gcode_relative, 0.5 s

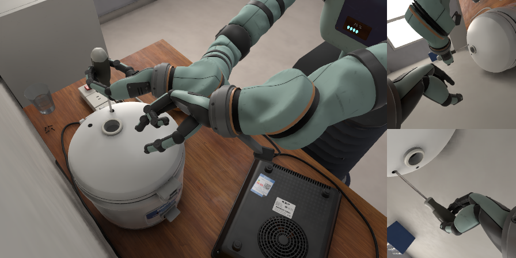R 688 -249 395, 6 -100 2, 100 6 -4, 23, tips 14 20 104, 20 56 105, 5 56 105. L 724 -46 427, 85 -25 -47, 28 96 0, 15, tips 13 -20 104, 13 -59 105, 5 -37 62. Camera 834 185 778, -39 -45 -80, -76 65 1

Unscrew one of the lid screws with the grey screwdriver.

T1 G91 G1 X-0.6 Y1.9 Z-5.4 A-0.6 B0.1 C0.0 S8.5
T2 G91 G1 X-0.1 Y0.5 Z0.1 A0.0 B0.0 C0.0 S15.1
